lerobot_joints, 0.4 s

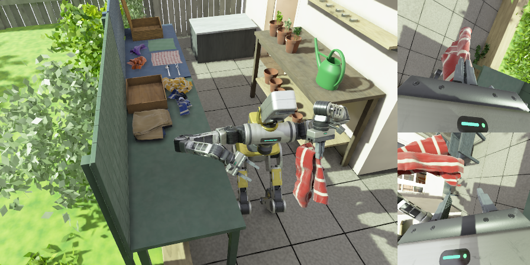R joints 104 77 -74 118 -47 57 -156, 393 -164 1044, 31 83 -47, 47 -56 -68, 60. L joints 146 14 -97 58 115 -107 65, 454 96 1209, 42 0 -91, 31 -94 14, 3. Torso joints 235. Base. Camera 1277 -444 2112, -75 2 -66, 5 100 -3
{"right_j1.pos": 104.4, "right_j2.pos": 76.6, "right_j3.pos": -73.9, "right_j4.pos": 117.7, "right_j5.pos": -46.8, "right_j6.pos": 57.3, "right_j7.pos": -155.6, "right_grip.pos": 55, "left_j1.pos": 145.6, "left_j2.pos": 14.3, "left_j3.pos": -96.7, "left_j4.pos": 57.6, "left_j5.pos": 114.8, "left_j6.pos": -106.7, "left_j7.pos": 65.2, "left_grip.pos": 3, "t1.pos": 235.4, "forward.pos": 0.0, "left.pos": 0.0, "turn_left.pos": 0.0}

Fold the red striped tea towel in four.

{"right_j1.pos": 104.4, "right_j2.pos": 76.6, "right_j3.pos": -73.9, "right_j4.pos": 117.7, "right_j5.pos": -46.7, "right_j6.pos": 57.4, "right_j7.pos": -155.6, "right_grip.pos": 55, "left_j1.pos": 145.5, "left_j2.pos": 14.5, "left_j3.pos": -96.5, "left_j4.pos": 57.8, "left_j5.pos": 114.8, "left_j6.pos": -106.6, "left_j7.pos": 64.9, "left_grip.pos": 5, "t1.pos": 235.4, "forward.pos": 0.0, "left.pos": 0.0, "turn_left.pos": -13.6}
